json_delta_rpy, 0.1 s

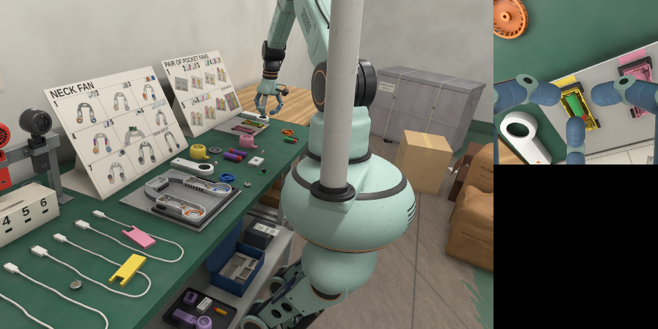R 360 -415 876, 0 0 -100, 76 65 0, 30, tips 0 -23 132, 20 12 132, -20 12 133. Base. Camera -217 847 1315, 41 -80 -44, -87 -49 8

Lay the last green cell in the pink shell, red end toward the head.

{"arm": {"position": {"x": -10.7, "y": 2.6, "z": -0.6}, "rotation": {"roll": -0.1, "pitch": -0.1, "yaw": -10.6}}}
